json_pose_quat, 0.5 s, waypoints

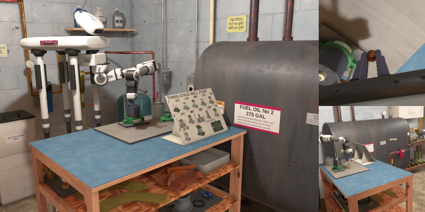R 568 -301 126, 0 0 -100, 15 -99 0, 18. Base. Camera 1122 -1962 542, -22 95 -21, 97 22 -1
{"arm": {"position": [0.568, -0.301, 0.126], "rotation": [0.002, 0.997, 0.074, 0.001], "gripper": 0.018}, "base": [0.000, 0.000, 0.000]}

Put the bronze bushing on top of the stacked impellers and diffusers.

{"arm": {"position": [0.543, -0.214, 0.194], "rotation": [0.001, 0.991, 0.135, -0.001], "gripper": 0.014}}
